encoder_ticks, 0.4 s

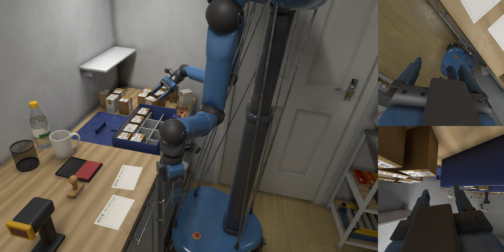R joints 32 -11 97 56 -77 79, 448 -232 951, 59 59 -55, -78 58 -21, 62. L joints 75 -6 119 0 -113 -40, 160 510 1000, 0 0 -100, 56 -83 0, 94. Torso joints 833. Base. Camera 11 1117 1639, 14 -83 -53, -98 -21 6
2411,1920,3154,2690,1173,2948,62,2898,1980,3404,2047,759,1588,94,833,0,0,2048

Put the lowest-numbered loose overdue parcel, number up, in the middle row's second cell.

2306,1976,3231,2431,1098,2787,62,2898,1980,3404,2047,759,1588,94,833,0,0,2048
